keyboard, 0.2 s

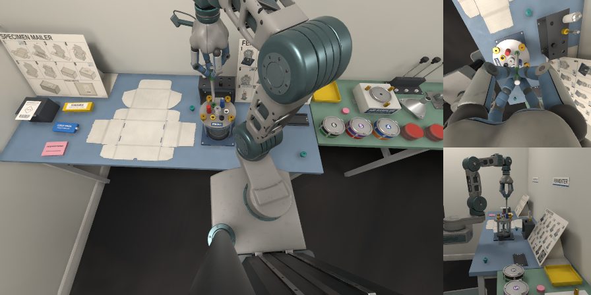R -33 400 456, 0 100 0, 90 0 44, 13, tips 0 -16 156, 16 0 157, 0 16 157, -16 0 157. Base. Camera 756, 0 92 40, 100 0 0

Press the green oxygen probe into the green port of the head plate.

> d1 f17 x13
